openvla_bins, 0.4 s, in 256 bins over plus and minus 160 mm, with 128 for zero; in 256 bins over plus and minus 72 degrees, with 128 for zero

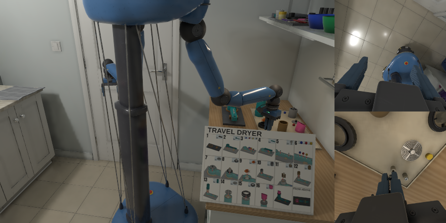R 577 95 1365, 1 91 42, 55 35 -76, 8. L -413 -129 1759, 0 91 42, 100 -4 8, 94. Base. Camera 1547, 0 -91 -42

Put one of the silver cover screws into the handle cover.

102 78 177 128 115 122 1 128 128 128 128 128 128 255 128 128 128
